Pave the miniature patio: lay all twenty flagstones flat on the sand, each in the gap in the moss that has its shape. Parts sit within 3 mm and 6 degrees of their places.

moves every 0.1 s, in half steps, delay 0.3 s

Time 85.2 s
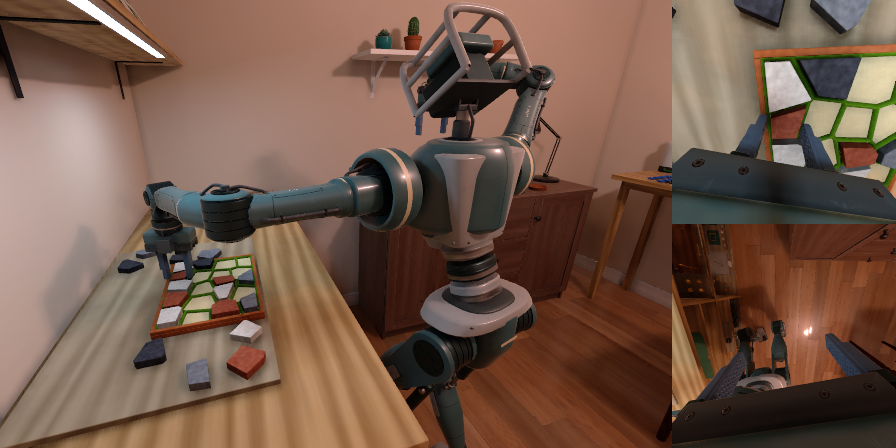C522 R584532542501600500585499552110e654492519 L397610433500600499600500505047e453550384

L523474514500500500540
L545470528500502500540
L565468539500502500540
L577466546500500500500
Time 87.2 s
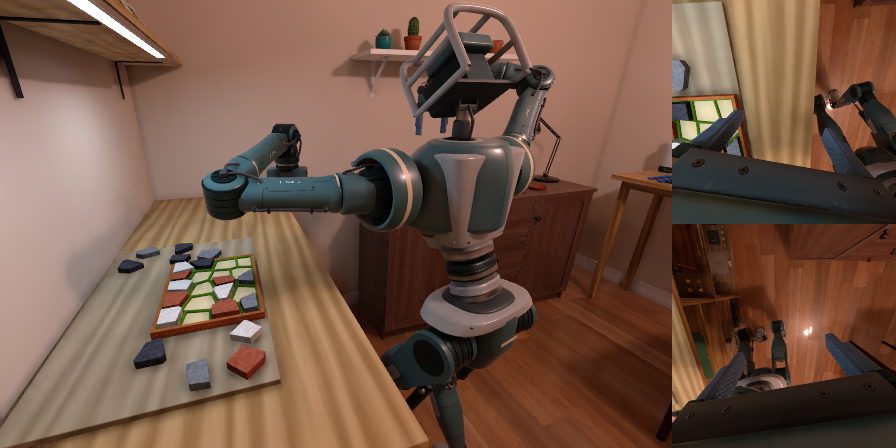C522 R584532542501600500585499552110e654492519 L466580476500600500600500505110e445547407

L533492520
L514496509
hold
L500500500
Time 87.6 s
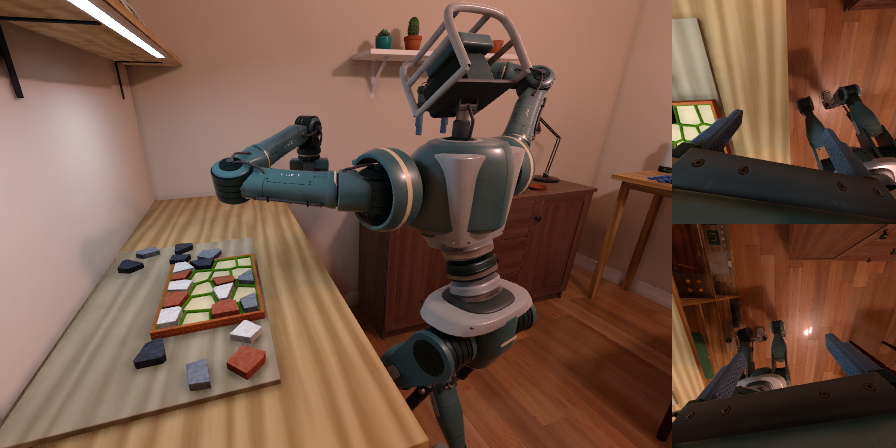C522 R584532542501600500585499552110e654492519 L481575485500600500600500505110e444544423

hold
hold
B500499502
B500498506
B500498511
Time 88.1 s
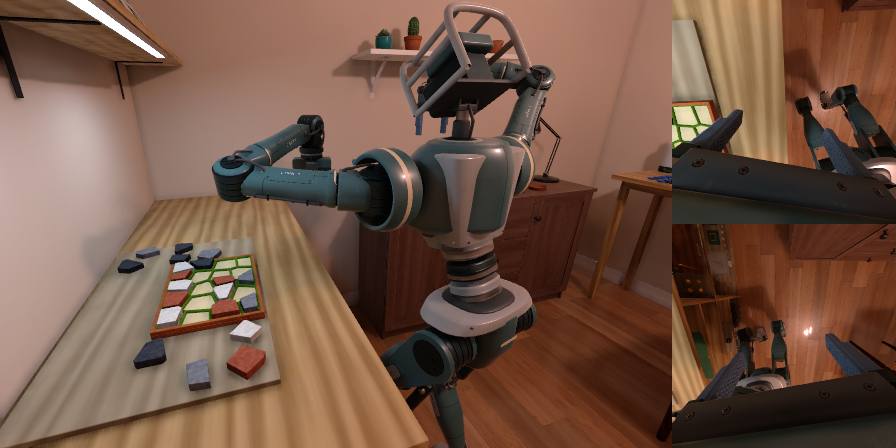C522 R584532542501600500585499552110e654492519 L483575486501600500600499505110e445543425

B500497515
B500495519
B500494523
B500493527
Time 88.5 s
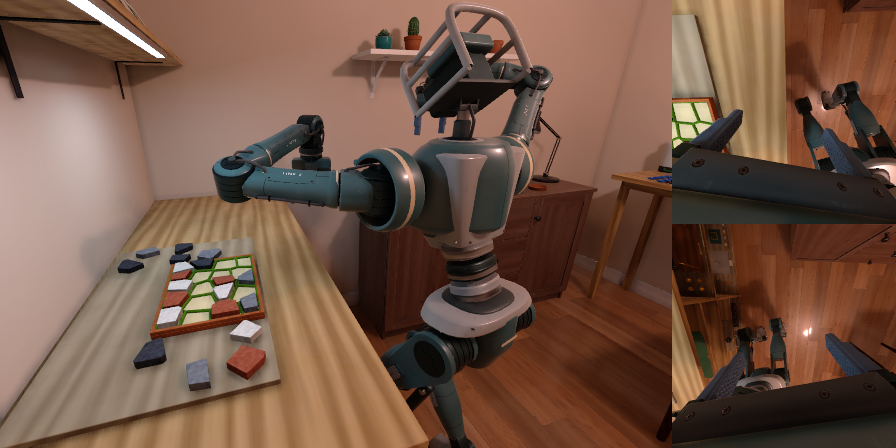C522 R583532542501600500584499554110e653492520 L482575485501600500600499507110e445543423

B501492531
B501491535
B500491540
B500490544
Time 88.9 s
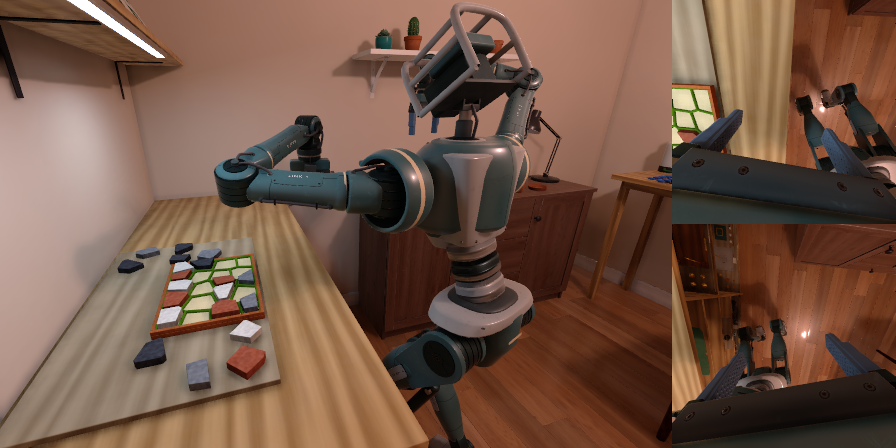C522 R577532544501600500580499561110e649492527 L481575478501600501599499515110e449543415

B501489547
B501487550
B501486554
B501486557
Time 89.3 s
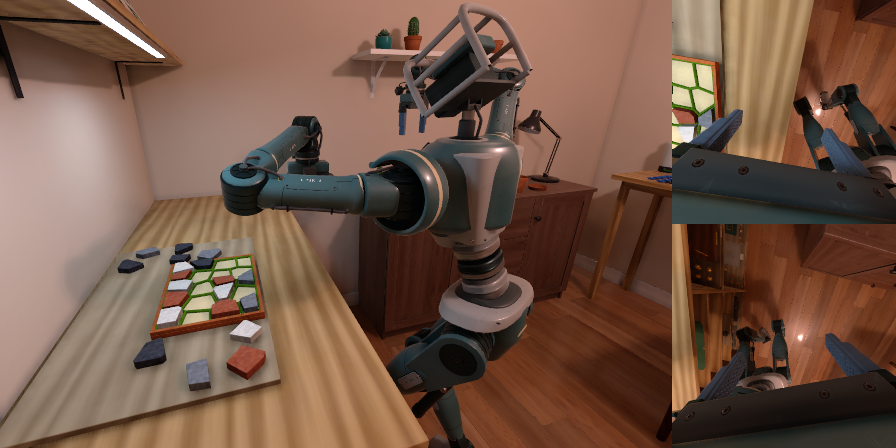C522 R567532546501600500571499570110e642492537 L480575468501600501596499527110e456543402

B501486560
L498500499498500499500 B501485563
B501484566
B501483568
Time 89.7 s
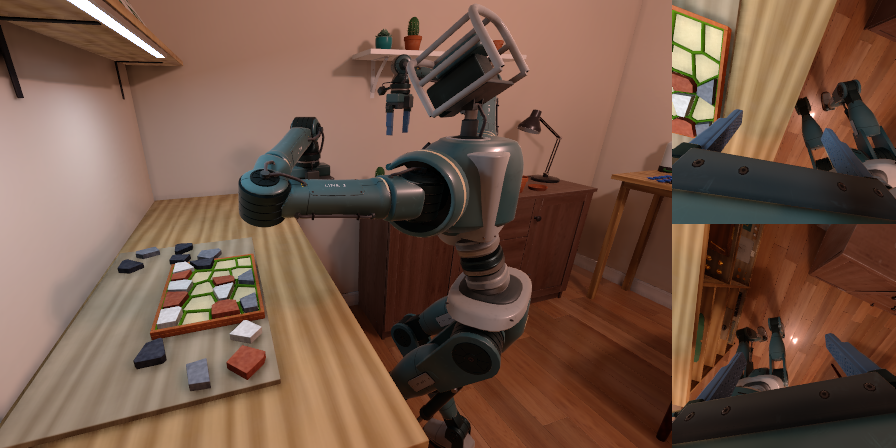C522 R554532546501600500558499581110e629492550 L482575455500600501590499543110e468543387

B501482571
B502482575
B502482576
B502481577
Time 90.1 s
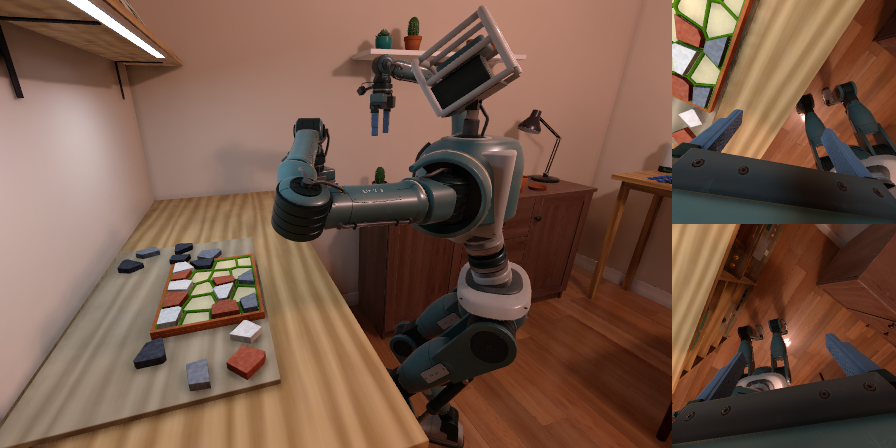C522 R538532544501600500541499591110e611492562 L486575440501600500580499560110e486543370

B501480579
B501480581
B502480583
B502480585
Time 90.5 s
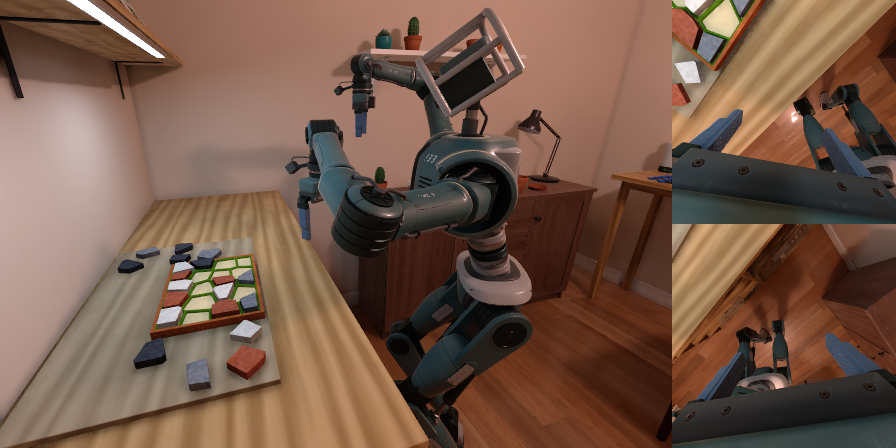C522 R521532537501600501518499598110e588492572 L494575423501600500563499577110e511543356

B502479584
B502479585
B502479586
B502479586
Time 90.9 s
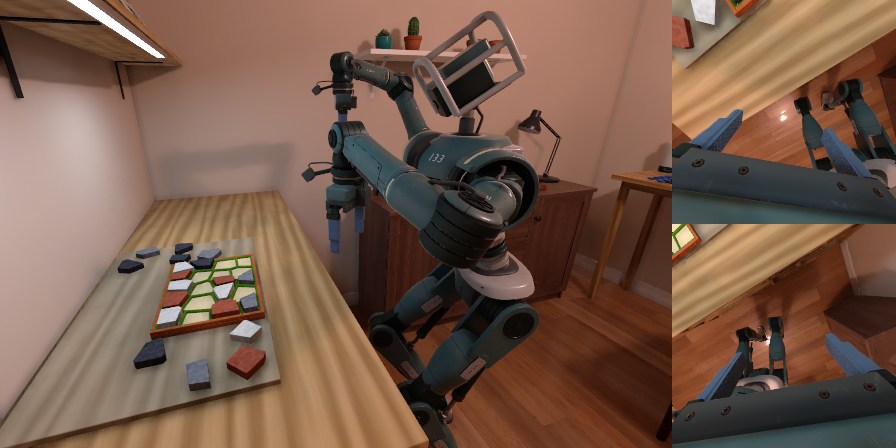C522 R507532527501600501496499600110e561492576 L506575410500600500545499589110e540543348

B502479587
L499500502 B502479586
B502479586
B502479586
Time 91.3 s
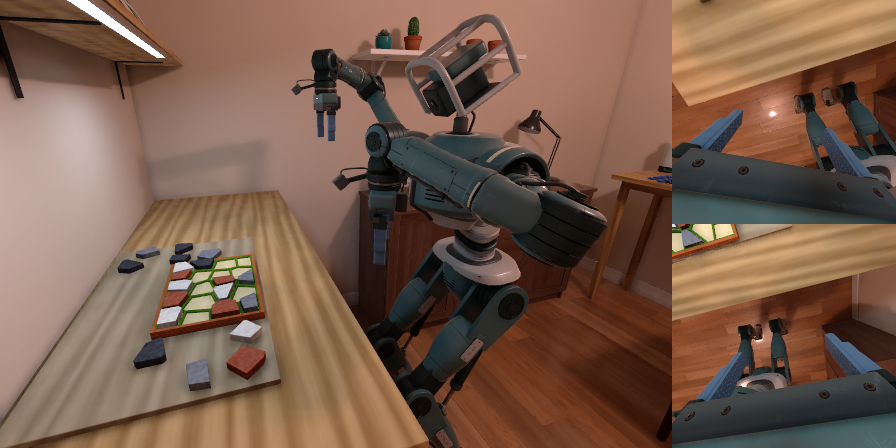C522 R492532509500600501467499594110e533492573 L525575397500600501516499599110e572543347

B502479585
B502480583
B502480582
B501480581
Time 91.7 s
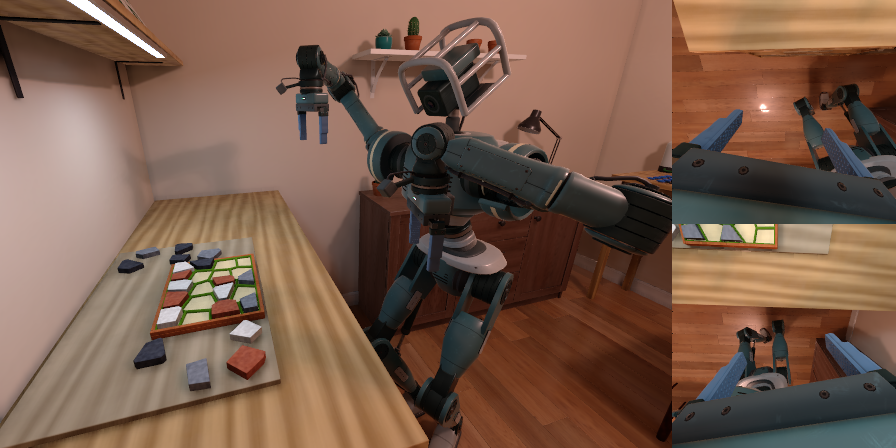C522 R483532490500600501443499582110e506492563 L545575391500600501490499599110e603543355

B501481578
B502481577
B502481576
B501482573
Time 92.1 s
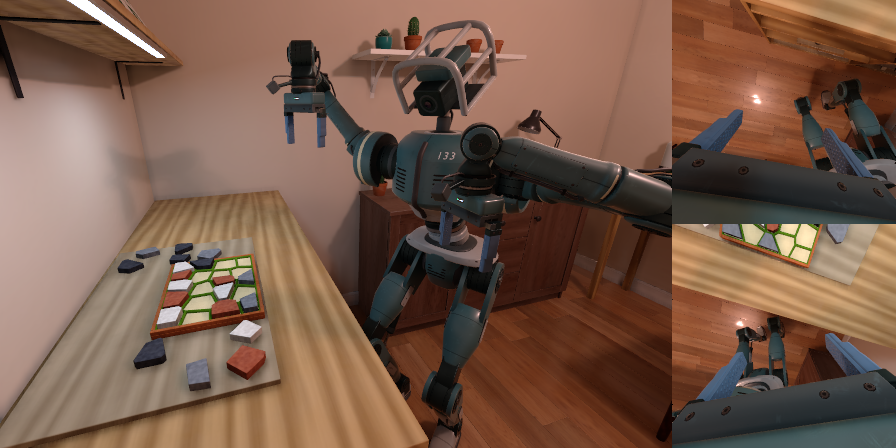C522 R480532471500600501424499566110e484492546 L564575390500600501466499594110e630543370

B501483571
B501484569
B501484566
B501484563
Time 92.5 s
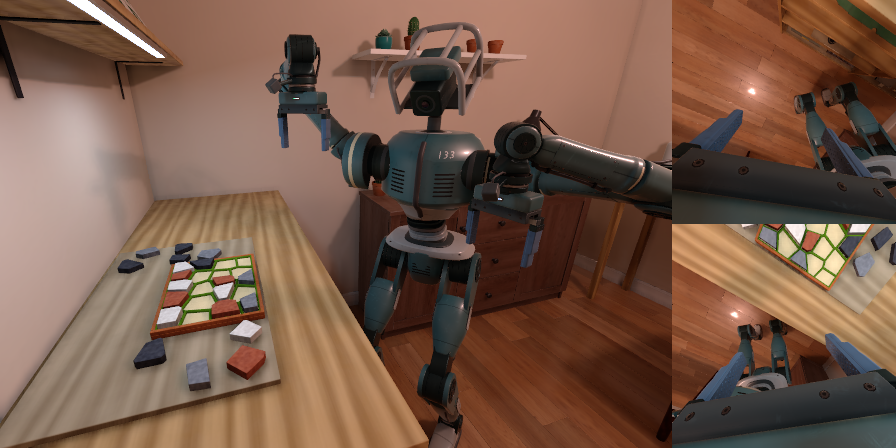C522 R482532453500600501412499547110e468492527 L582575394500600501445499584110e651543389

B501485560
B501486557
B501487552
B501488550
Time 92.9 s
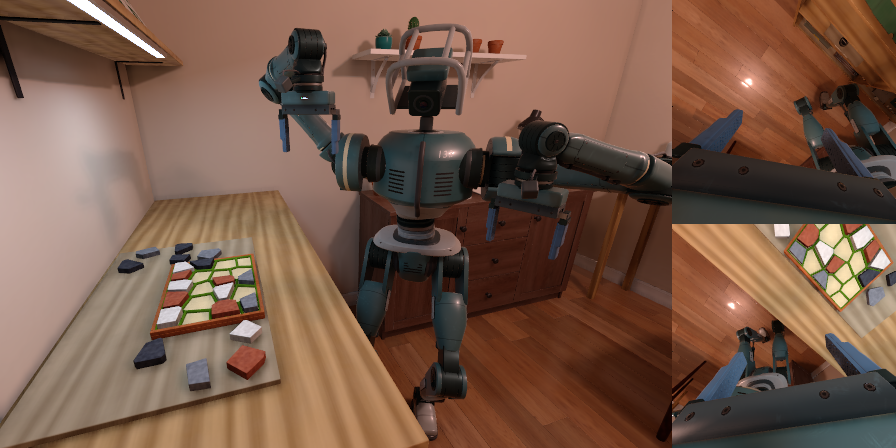C522 R486532440500600501405499530110e458492508 L595575399500600501431499573110e665543410

B501489546
B501490542
B500491538
B500491535
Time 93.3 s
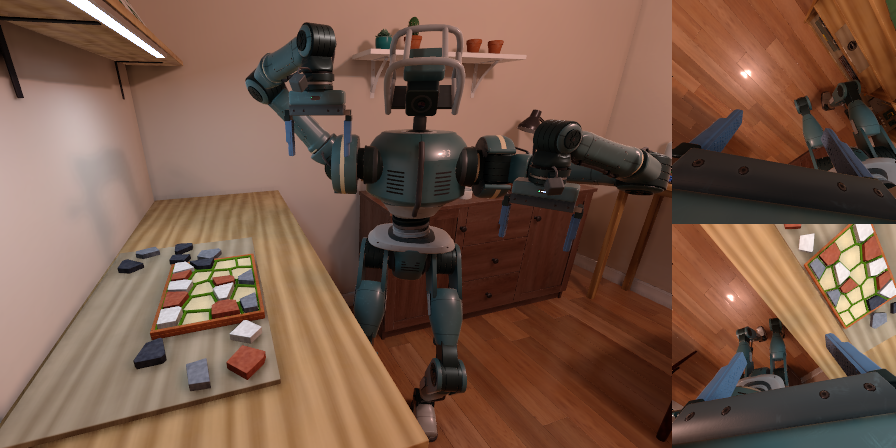C522 R491532428499600501401499514110e453492490 L605575406500600501420499560110e673543428

B500492530
B500494526
B500495522
B500496518
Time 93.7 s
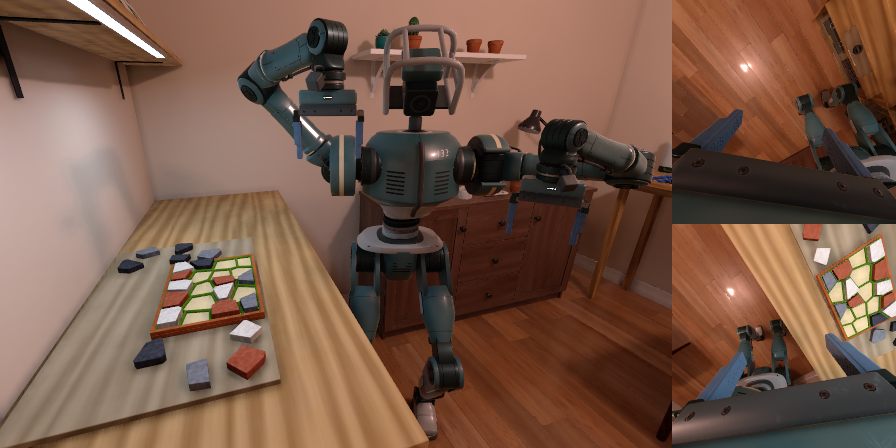C522 R497532420499600501400499502110e451492477 L613575412500600501414499550110e677543442

B500496514
L500500500 B500497509
B501499505
hold
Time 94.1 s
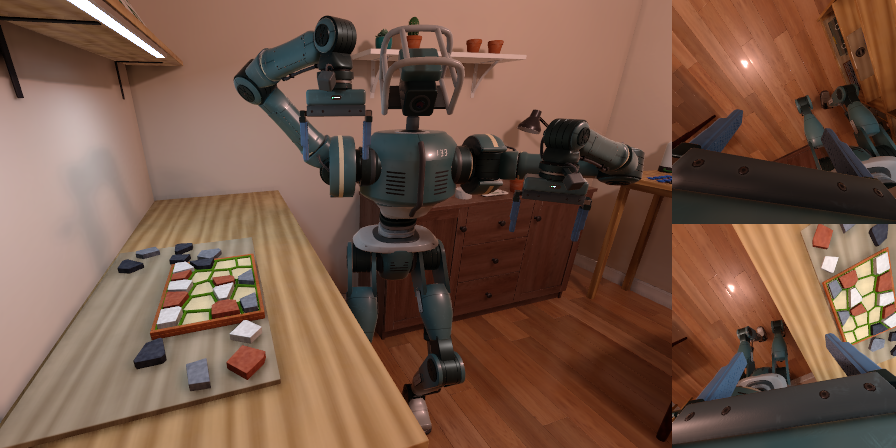C522 R500532416499600501400499495110e451492470 L617575416500600501410499544110e679543451

hold
hold
hold
hold
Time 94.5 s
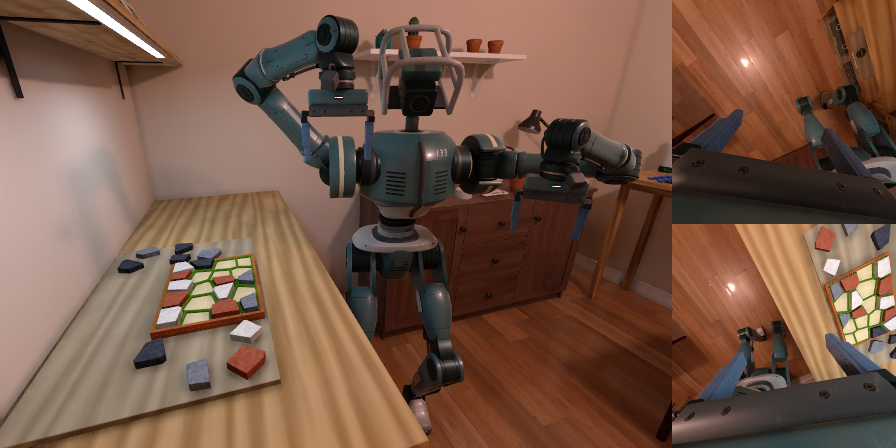C522 R502532415499600501400499493110e451492468 L618575417500600501409499542110e679543453

hold
R498500499500502500500
R491496497498506499500
R480492491495514496500
R467490486494522494500
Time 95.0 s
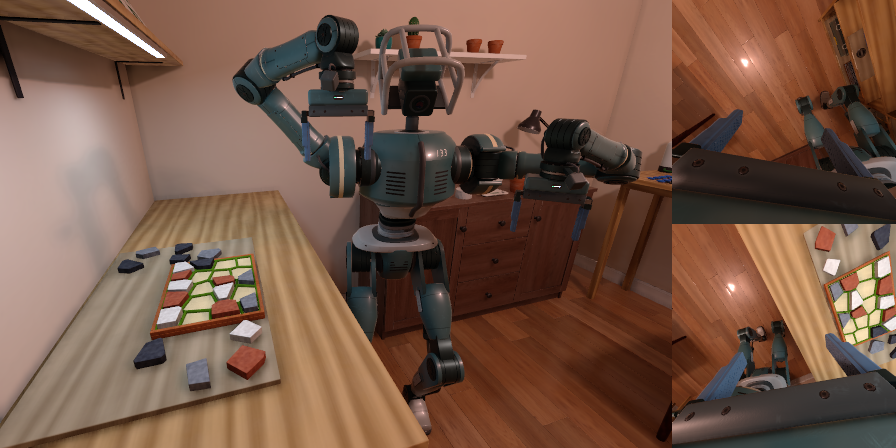C522 R501532415499600501400499493110e451492468 L618575417500600501409499542110e679543453

R455488484492528491500e480512523
R441486482492534491500e477514530
R431486480491542489500e473520531
R419488478491548484500e466528533
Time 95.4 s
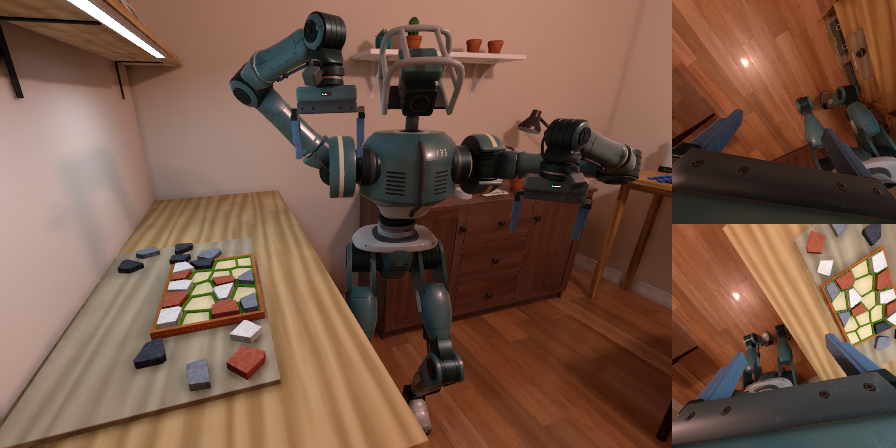C522 R496530412503600497400503506110e448494470 L618575417500600501409499542110e679543453

R407492481491552482500e462536536
R396498483492558480500e462542536
R388508487493562477500e460550535
R384520488496564475500e459556533
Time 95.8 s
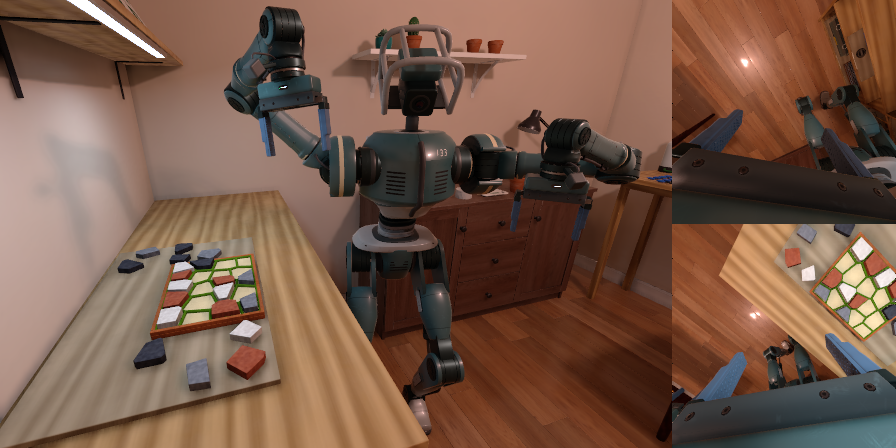C522 R482528408509599489407513533110e442498476 L618575417500600501409499542110e679543453

R383534490499566472500e461562527
R382550491504566470500e463570521
R389564490507566468500e466576512
R401582487512564466500
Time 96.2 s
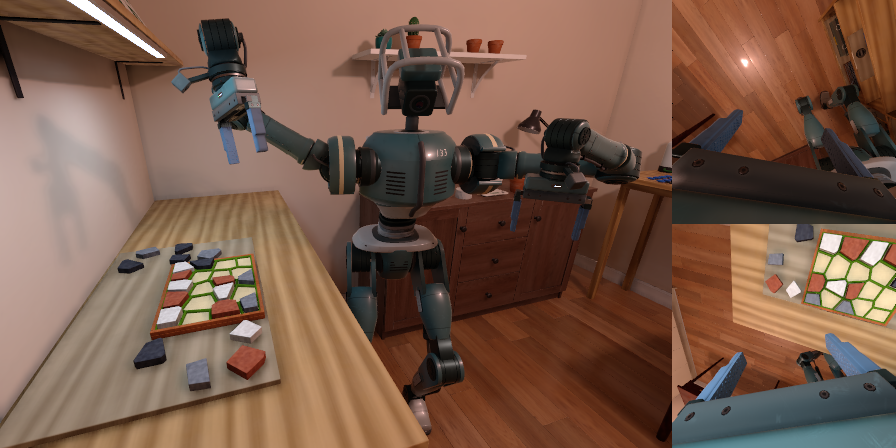C522 R455530405520595476440531574110e433509484 L618575417499600500409499542110e679543453

R415596483516562465500
R429610478522558467500e481580481
R448616472525554470500e486582468
R470620464528550474500e491578459
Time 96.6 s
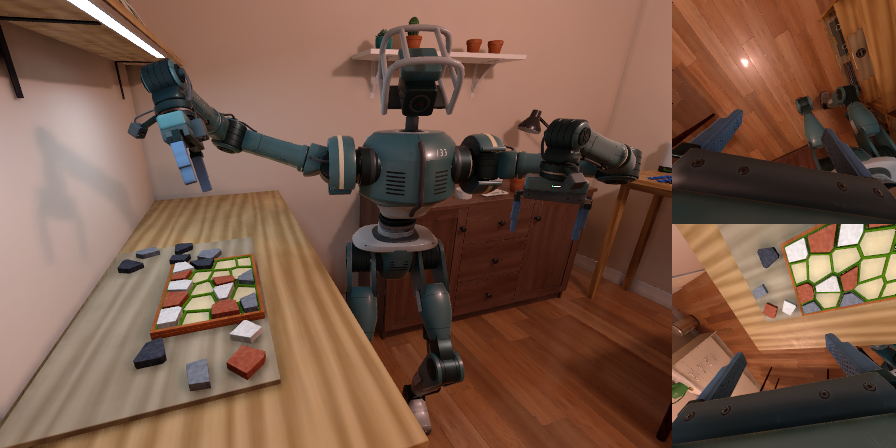C522 R434543403529591470485536592110e425526487 L618575417499600501409499542110e679543453

R489616458529544476500e500568451
R505614453532540481500e507560443 Le499500502
R520606448532536488500e511550436 Le499500502
R530590445532530494500e518538430
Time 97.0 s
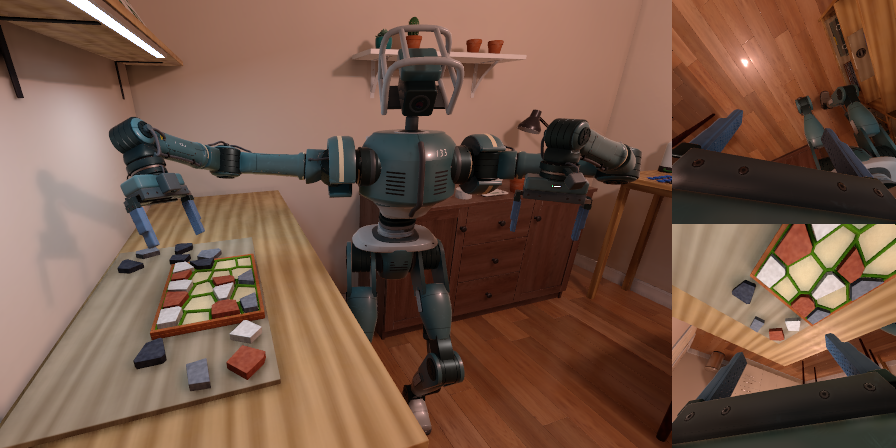C522 R422571396539588472535513593110e422544481 L618575417500600501409499542110e679543453

R536576445530528498500e523532427
R540566446528526503500e525516428
R539552448526522511500e528508429
R536536449523520514500e532500433
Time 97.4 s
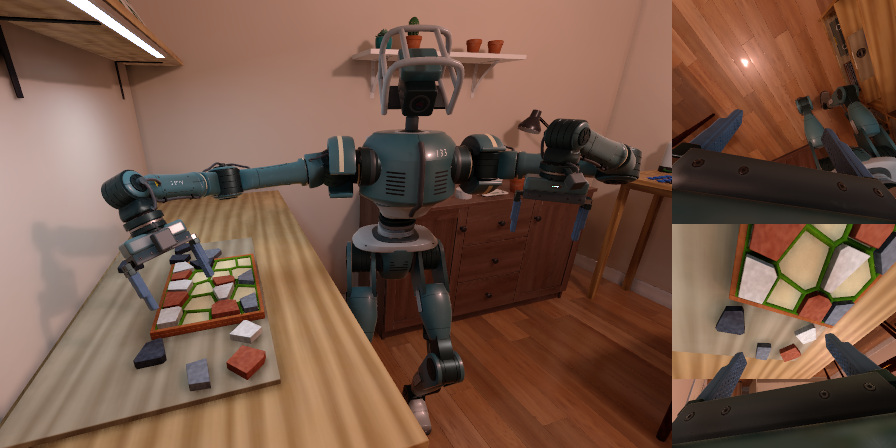C522 R426591386542589482556490582110e425555466 L618575417500600501409499542110e679543453

R533524452519520517500e532494437
R527512452516520520500e533482440
R521502457511518523500e531480447
R516492461509516524500e530476455
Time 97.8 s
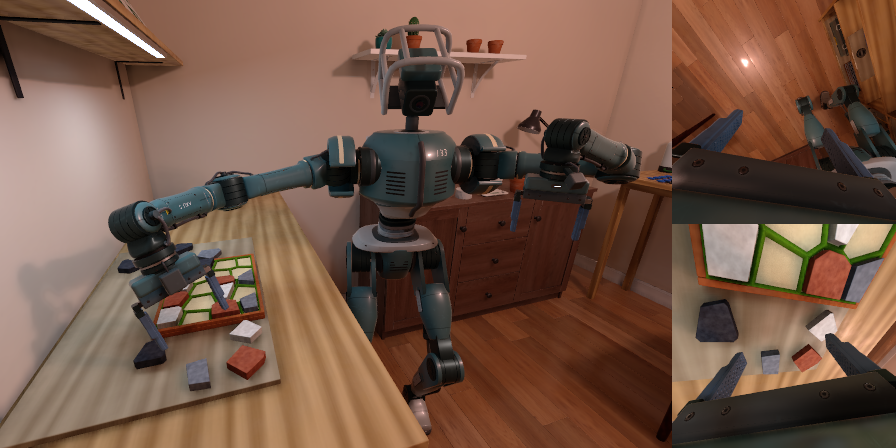C522 R435603373533594495572479566110e431558451 L618575417500600500409499542110e679543453

R510488465507516522500e530474462
R507484468504514520500e526476467
R503482472502512520500e524480474
R501482477500510517500e522484480
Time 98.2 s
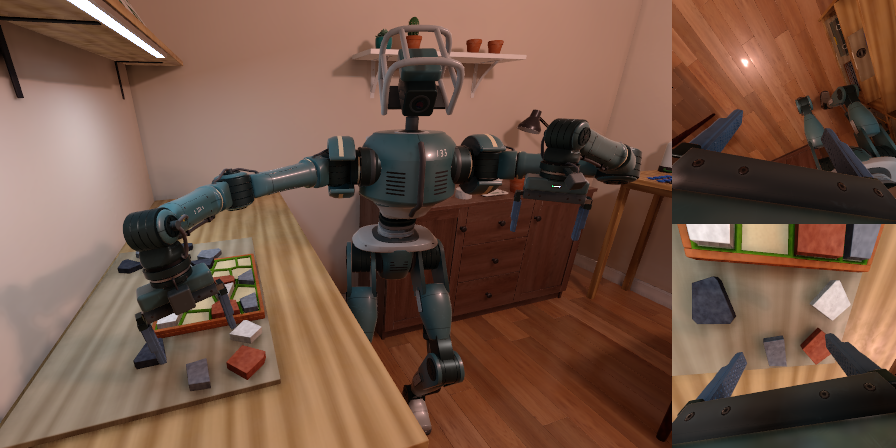C522 R439603364516599500583487553110e439553439 L618575417500600501409499542110e679543453

R500484483500508513500e517484482
R500486487499506510500
R501490492498504506500
hold
